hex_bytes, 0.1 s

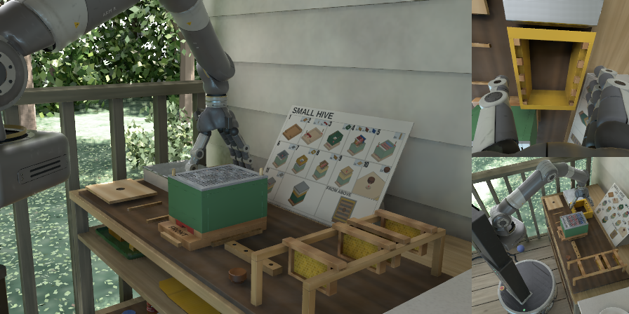R -51 339 1327, 1 100 1, 80 -1 60, 152, tips 0 -93 176, 30 91 178, 0 90 178, -30 91 178. Base. Camera 445, 0 23 97, 100 0 0

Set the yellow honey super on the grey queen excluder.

8007FE866800800800000800800800800800800800800800800800800800800800
